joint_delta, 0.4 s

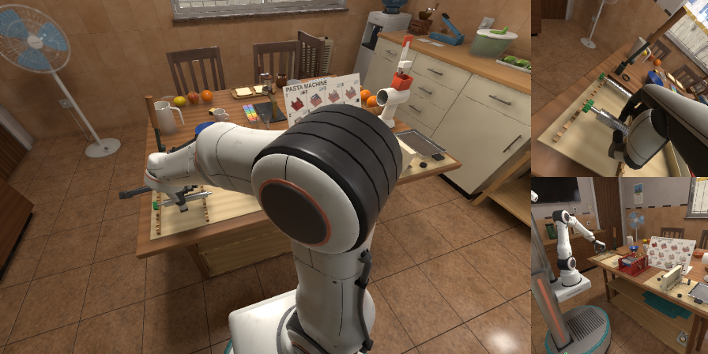R joints -33 7 120 -51 33 58, 552 261 68, -1 0 -100, 100 2 -1, 8, tips 25 46 154, 26 87 156, 9 63 90, -14 59 80, -31 59 73. Torso joints 367. Base. Head -18 46. Camera 18 133 675, 66 -21 -72, -30 -95 0

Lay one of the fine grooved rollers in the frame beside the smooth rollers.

R627447483715524176492t501512496i502489495m500501499r499502500l500501500 B500500500 E501500
